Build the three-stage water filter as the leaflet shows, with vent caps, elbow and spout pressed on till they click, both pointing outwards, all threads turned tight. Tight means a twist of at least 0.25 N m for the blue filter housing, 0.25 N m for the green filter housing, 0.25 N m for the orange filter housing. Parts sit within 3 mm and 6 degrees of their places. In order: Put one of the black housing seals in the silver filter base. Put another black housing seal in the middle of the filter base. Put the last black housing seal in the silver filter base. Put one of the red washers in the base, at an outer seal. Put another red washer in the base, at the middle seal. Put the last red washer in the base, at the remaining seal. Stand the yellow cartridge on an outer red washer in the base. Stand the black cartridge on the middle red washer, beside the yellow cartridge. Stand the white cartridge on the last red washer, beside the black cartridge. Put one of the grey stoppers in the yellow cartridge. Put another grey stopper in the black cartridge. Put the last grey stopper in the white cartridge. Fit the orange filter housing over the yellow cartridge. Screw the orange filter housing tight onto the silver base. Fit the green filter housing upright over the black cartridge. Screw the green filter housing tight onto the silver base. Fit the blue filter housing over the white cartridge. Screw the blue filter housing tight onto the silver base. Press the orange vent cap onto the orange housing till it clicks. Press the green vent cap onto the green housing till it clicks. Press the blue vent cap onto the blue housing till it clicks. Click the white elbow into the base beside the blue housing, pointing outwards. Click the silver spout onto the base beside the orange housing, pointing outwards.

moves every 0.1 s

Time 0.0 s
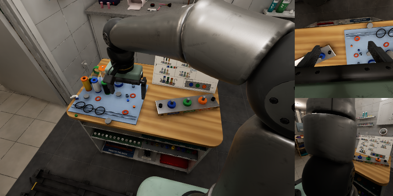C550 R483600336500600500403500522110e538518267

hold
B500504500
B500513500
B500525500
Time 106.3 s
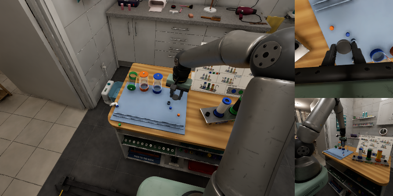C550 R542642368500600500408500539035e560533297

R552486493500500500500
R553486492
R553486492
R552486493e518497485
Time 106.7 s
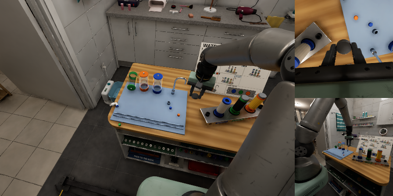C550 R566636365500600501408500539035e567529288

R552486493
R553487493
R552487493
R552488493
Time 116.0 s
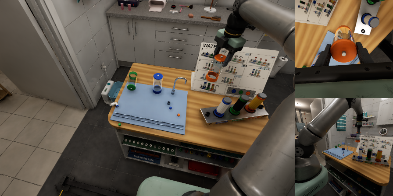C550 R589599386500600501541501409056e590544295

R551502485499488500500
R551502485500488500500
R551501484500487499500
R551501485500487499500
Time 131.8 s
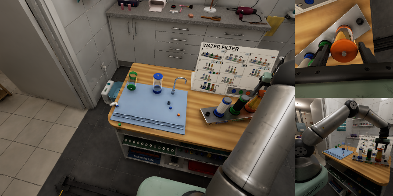C550 R650639367500600500595500468067e589553306

R500500500500447500500
R500500500500446500500
R500500500500446500500e512499489
R500500500500446500500
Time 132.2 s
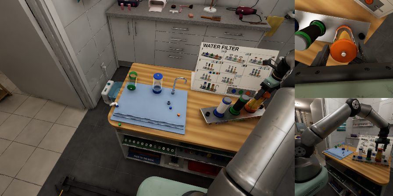C550 R650639367500600500587500548067e594553302

R501500500500446500500
R500500500500446500500
R500500500500446501500
R500500500500447501500
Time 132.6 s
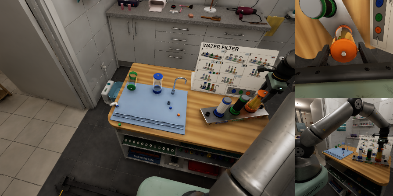C550 R650639367500600500522500597067e598553299

R500500500500446500500
R500500500500446500500
R500500500500447500500e512503490
R500500500500446500500
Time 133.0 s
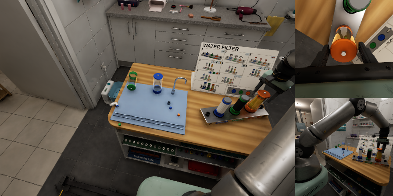C550 R650639367500600500443500582067e602555295

R500500500500446500500
R499500501500446500500
R500500500500446500500
R500500499500447500500
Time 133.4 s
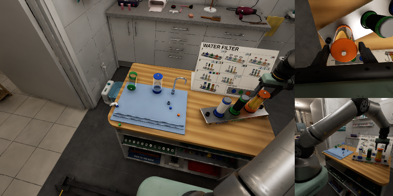C550 R650639367500600500401500512067e607556292

R500501500500446500500e512507491
R500500500500446500500
R500500500500446500500
R500500501500446500500
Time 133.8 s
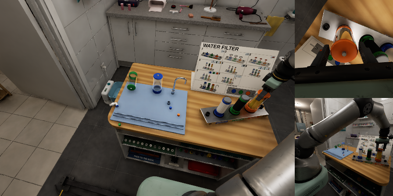C550 R650639367500600500425500434067e611559288

R500500500500446500500
R500500499500446500500
R500500500500446500500
R500500500500446500500e511510494
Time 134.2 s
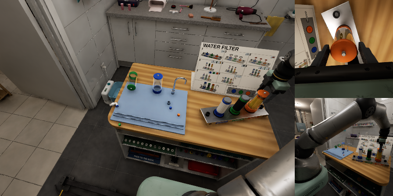C550 R650639367500600500498500400067e615562286

R500501500500447500500
R501500500500447500500
R500500500500446500500
R500500500500458500500
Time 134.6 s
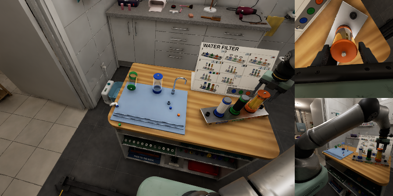C550 R650639367500600500573500432067e619566284

R500500500500481500500
hold
hold
hold
hold
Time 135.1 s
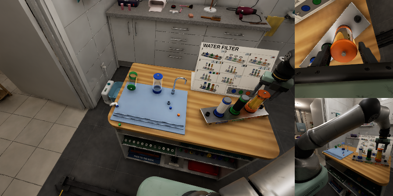C550 R650639367500600500583500445067e619566283

R500500500500500500482
hold
hold
hold
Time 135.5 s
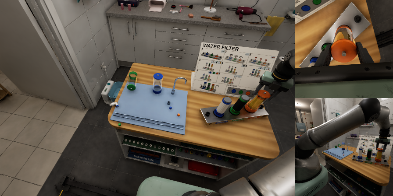C550 R650639367500600500583500445056e619566283

R500500500500512500500
R500500500500535500492e497496501
R500500500500550500500
R500500500500553500500
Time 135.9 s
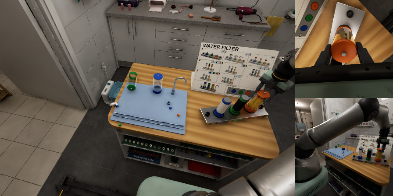C550 R650639367500600500541500409056e618565284

R500500500500554500500
R500500500500554500500
R500500500500554500500e493494504
R500500500500554500500
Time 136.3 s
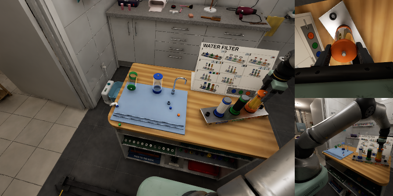C550 R650639367500600500460500408056e614561287

R500500501500554500500
R500500501500554500500
R500500501500554500500
R500500501500553500500
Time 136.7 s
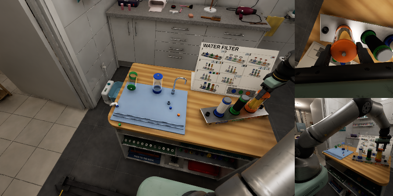C550 R650639367500600500405500469056e610558290

R500500501500554500500e492495506
R500500501500554500500
R500500501500554500500
R501500501499554500500
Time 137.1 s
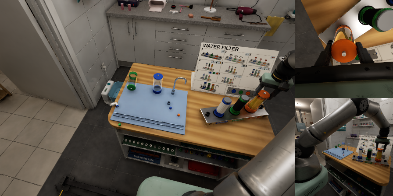C550 R650640367500600500413500549056e605555292

R501499501500554500500
R501499501500554500500
R501499501500554500500e493498507
R501499501500554500500
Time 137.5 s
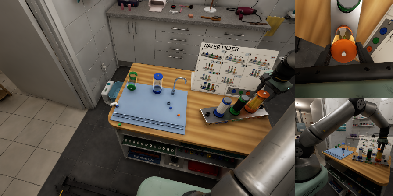C550 R650640367500600500478500598056e601554296

R501499500500554500500
R501499500500554500500
R501499500500554500500
R501499500500554500500
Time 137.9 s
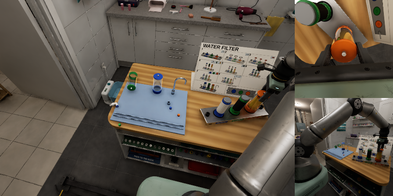C550 R650640367500600500558500582056e596553300

R501499500500554500500
R501499500500554500500e492501507
R501499500499554500500
R501499499499554500500
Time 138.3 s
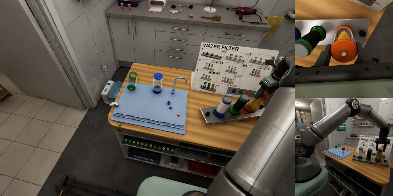C550 R650640367500600501599500512056e592553303

R501499499499554500500
R500499499499555500500
R500498499499542500500
R500498500499519500500
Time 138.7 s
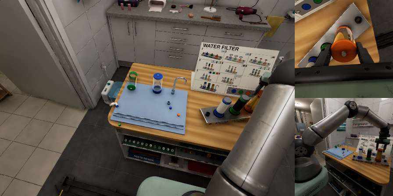C550 R650640367500600500584500446056e588554307

hold
R500498499500500500500
hold
hold
R500498500500500500511
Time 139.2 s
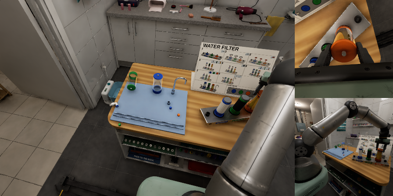C550 R650640367500600500584500445056e588554307

hold
hold
hold
R500501500500487500500e506499496
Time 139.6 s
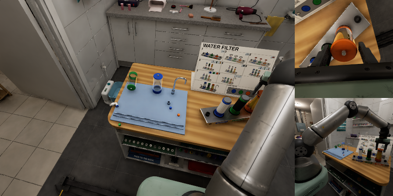C550 R650639367500600500585500448067e588554307

R500501500500466500500
R500500499500452500500
R499500500500448500500
R500500500500447500500
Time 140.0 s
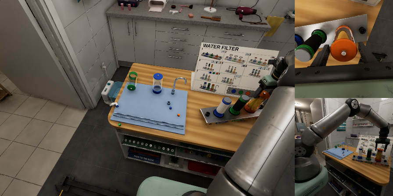C550 R650640367500600500599500517067e591553304

R500500500500447500500
R500500500500448500500
R500500500500448500500
R500500500500447500500e513502490
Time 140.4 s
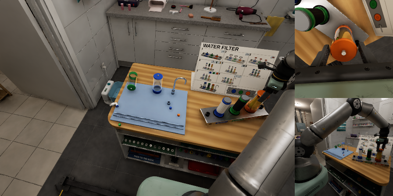C550 R650640367500600500555500584067e595553301

R500500500500447500500
R500500500500447500500
R499500501500447500500
R500500500500448500500
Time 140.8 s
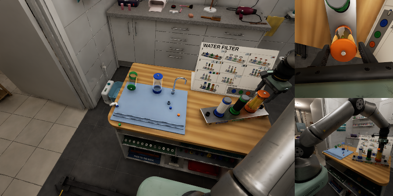C550 R650639367500600501476499597067e600553297

R501500499499448500500
R500500500499447500500
R500500500500447500500e512504491
R500500500500447500500
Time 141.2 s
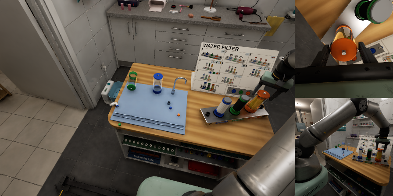C550 R650639367500600500413500549067e604555293

R500500500500448500500
R499500501500448501500
R500500499500447500500
R500500500500447500500
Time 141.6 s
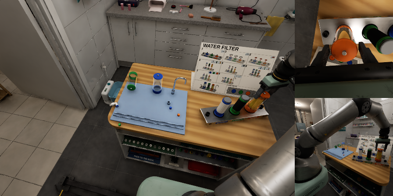C550 R650639367500600500405500469067e608557290

R500500500500447500500e511507493
R501501500500448500500
R500500500500448500500
R499500501500447500500
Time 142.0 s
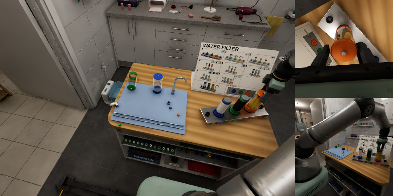C550 R650639367500600500457500410067e613560288

R500500500500447500500
R501500500501448500500e511509492
R500500500501448500500
R500500499500447500500
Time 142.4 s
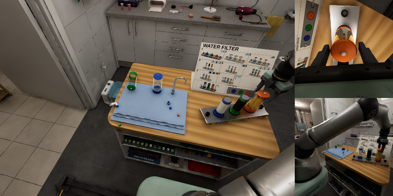C550 R650639367500600500536500407067e617564285

R499500500500447500500
R500501500500456500500
R500500500500472500500
R500500500500482500500
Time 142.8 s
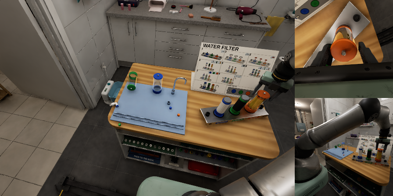C550 R650639367500600500581500442067e619566283

R500500500500485500500
R500500500500485500500e504505498
R500500500500485500500
R499501501500485500500e515522493
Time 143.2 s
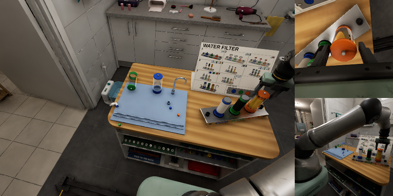C550 R650639367500600500593500463067e621568283

R499500501500489500500e519530491
R503500499
hold
hold
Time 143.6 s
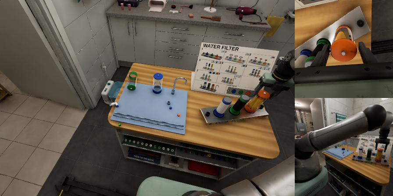C550 R650639367500600500595500469067e625575280

hold
hold
R500500500500500500482
hold
hold
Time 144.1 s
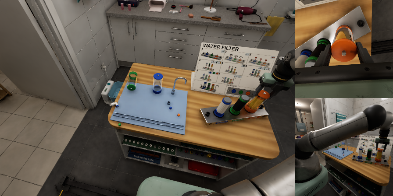C550 R650639367500600500595500469056e625575280

hold
R500500500500505500492
R500500500500525500500
R500500500500544500500e497495501
